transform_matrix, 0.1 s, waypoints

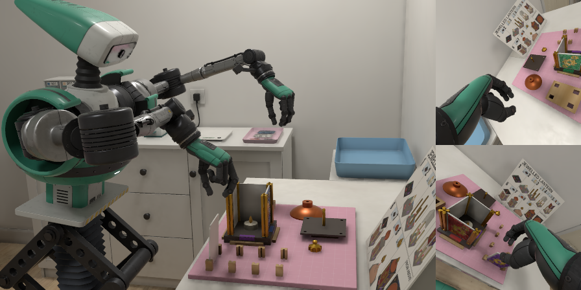R 387 -36 180, 1 1 -100, 100 3 1, 25, tips 15 27 125, 23 66 125, 6 66 126, -10 40 66, -22 39 59. L 478 390 267, 0 1 -100, -87 49 1, 17, tips 15 -31 125, 23 -62 125, 7 -63 126, -10 -40 66, -21 -39 60. Base. Camera 700 -1192 585, -25 94 -24, 97 25 -4
right matrix: -0.027 1.000 0.009 0.387 1.000 0.027 0.012 -0.036 0.012 0.010 -1.000 0.180; gripper: 0.025; thumb: 0.015 0.027 0.125; index: 0.023 0.066 0.125; middle: 0.006 0.066 0.126; ring: -0.010 0.040 0.066; little: -0.022 0.039 0.059
left matrix: -0.492 -0.870 0.000 0.478 -0.870 0.492 0.014 0.390 -0.012 0.007 -1.000 0.267; gripper: 0.017; thumb: 0.015 -0.031 0.125; index: 0.023 -0.062 0.125; middle: 0.007 -0.063 0.126; ring: -0.010 -0.040 0.066; little: -0.021 -0.039 0.060
base: 0.000 0.000 0.000

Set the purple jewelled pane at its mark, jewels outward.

right matrix: -0.093 0.996 0.003 0.383 0.996 0.093 -0.008 -0.073 -0.008 0.003 -1.000 0.157; thumb: 0.015 0.027 0.124; index: 0.023 0.066 0.126; middle: 0.007 0.066 0.126; ring: -0.010 0.040 0.065; little: -0.021 0.039 0.059
left matrix: -0.504 -0.864 0.001 0.477 -0.864 0.504 0.008 0.389 -0.008 0.003 -1.000 0.267; gripper: 0.016; ring: -0.010 -0.040 0.065; little: -0.021 -0.040 0.059
base: 0.000 -0.001 0.001
